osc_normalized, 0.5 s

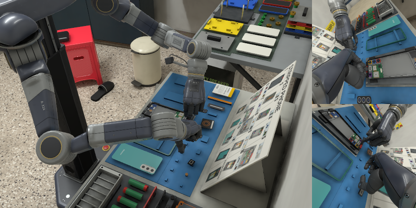R 554 -84 35, 17 5 -98, -2 100 5, 10, tips 17 29 107, 17 65 108, 6 44 74, -9 41 65, -21 39 59. L 500 46 43, -6 -7 -100, -34 94 -5, 0, tips 21 -44 80, 17 -48 124, 6 -43 74, -10 -40 66, -22 -39 60. Base. Camera 798 -706 834, -36 64 -67, 89 46 -5

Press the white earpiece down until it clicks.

[0.236, -0.521, -0.041, -0.023, 0.212, 0.043, 0.79, 0.000, 0.000, 0.000, 0.000, 0.000, 0.000, 0.000, 0.000, 0.000, 0.000, 0.000, 0.000, 0.000, 0.000, 0.000, -0.012, -0.037, 0.000, 0.000, 0.000, 0.000, 1.00, 0.000, 0.000, 0.000, 0.000, 0.000, 0.000, 0.000, 0.000, 0.000, 0.000, 0.000, 0.000, 0.000, 0.000, 0.000, 0.000, 0.000, 0.000]
